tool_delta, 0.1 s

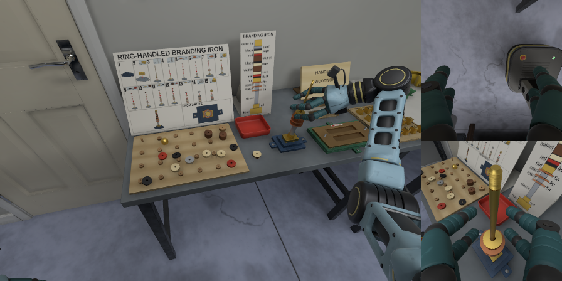R 280 357 510, -76 55 36, 43 -1 90, 39, tips 19 -28 131, 19 27 131, -19 27 131, -19 -28 131. L -402 513 37, 0 100 0, 98 0 21, 112, tips 19 66 131, 19 -66 131, -19 -66 131, -19 66 131. Base. Head -12 45. Camera 1302, 0 71 71, 100 0 0

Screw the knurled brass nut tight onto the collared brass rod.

R494499495526503484500t500499500i500500500r500499500 L500500500 B500500500
